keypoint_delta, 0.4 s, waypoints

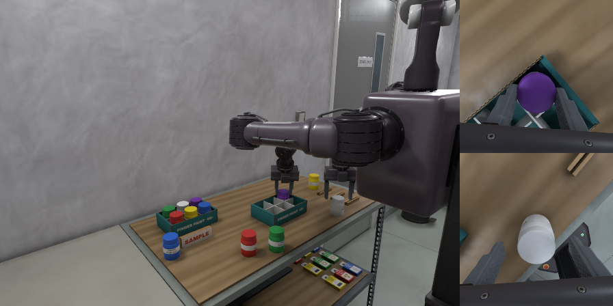R 426 465 1037, 0 100 0, 99 0 -14, 80. L 218 465 1098, 4 95 31, 99 0 -12, 46. Base. Camera 553, -1 26 97, 100 2 0

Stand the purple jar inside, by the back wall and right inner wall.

R500508500537500494462500505 L501504500515500497483500501 B500500500
